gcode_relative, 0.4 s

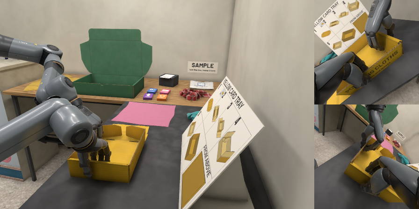R 564 -85 28, -2 -3 -100, 22 97 -3, 27, tips 17 29 124, 26 72 125, 6 73 125, -15 72 121. L 525 53 38, -5 0 -100, -96 27 5, 0, tips 17 -38 123, 24 -52 124, 6 -52 123, -13 -51 120. Base. Camera 721 -630 444, 7 93 -35, 100 -7 1

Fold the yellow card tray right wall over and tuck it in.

T1 G91 G1 X-1.5 Y-3.9 Z-0.5 A3.1 B-1.0 C0.1 S19.0
T1 M100 (thumb) 0.1 5.1 -0.9
T1 M100 (index) -0.2 -2.6 -0.4
T1 M100 (middle) 0.0 -2.1 -0.8
T1 M100 (ring) -0.2 -1.1 -0.8
